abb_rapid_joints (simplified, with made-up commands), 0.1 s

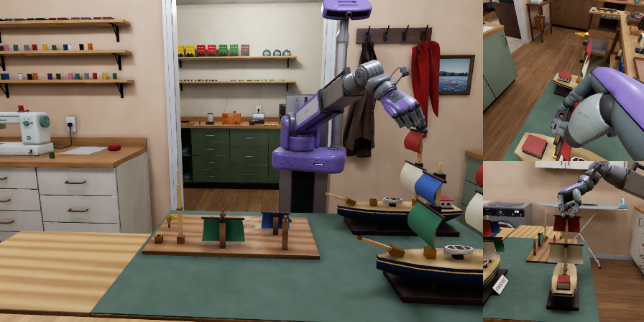R joints -30 110 143 19 -66 25, 625 448 305, -18 53 -83, 96 29 -2, 0, tips 15 36 122, 16 61 122, 7 32 70, -8 28 65, -17 31 56. Torso joints 615. Base. Camera 1688 287 406, -92 -33 -20, -34 94 0
MoveAbsJ [-30.3,109.7,143.0,19.2,-65.7,24.6], v10, fine, tool0;
g_MoveTo 0.0;
Set_thumb [15.4,35.7,121.6];
Set_index [15.9,61.3,122.0];
Set_middle [6.8,32.3,70.2];
Set_ring [-8.1,28.4,64.6];
Set_little [-17.0,31.0,56.3];
Set_torso [615.4];
Set_base [0.0,0.0,0.0];

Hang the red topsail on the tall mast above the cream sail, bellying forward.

MoveAbsJ [-30.2,109.3,141.5,19.2,-65.3,24.4], v60, fine, tool0;
Set_thumb [17.0,50.5,115.7];
Set_index [18.0,47.4,117.9];
Set_middle [6.7,32.0,70.3];
Set_ring [-8.3,28.4,63.1];
Set_little [-16.4,30.9,57.5];
